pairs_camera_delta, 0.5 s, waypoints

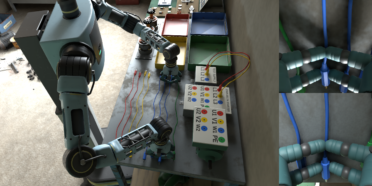R 95 277 951, 8 66 75, 98 10 -20, 0, tips 19 -6 109, 19 7 109, -19 12 108, -19 -12 107. L 182 -65 1241, 9 66 75, -98 -9 20, 0, tips 19 6 109, 19 -6 109, -19 -12 108, -19 11 108. Base. Camera 894, -9 -66 -75

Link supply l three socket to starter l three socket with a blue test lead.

R: position x=-3 y=-18 z=-22 rotation rx=+0.1 ry=+0.1 rz=-0.1 thumb thumb_x=+0 thumb_y=+5 thumb_z=-4 index index_x=+0 index_y=-9 index_z=-7 middle middle_x=+0 middle_y=-9 middle_z=-6 ring ring_x=+0 ring_y=+9 ring_z=-5 | L: position x=-2 y=-19 z=-21 rotation rx=+0.1 ry=+0.0 rz=+0.0 thumb thumb_x=+0 thumb_y=-6 thumb_z=-5 index index_x=+0 index_y=+10 index_z=-7 middle middle_x=+0 middle_y=+9 middle_z=-6 ring ring_x=+0 ring_y=-9 ring_z=-5 | base forward=+0 left=+0 turn_left=+0.0
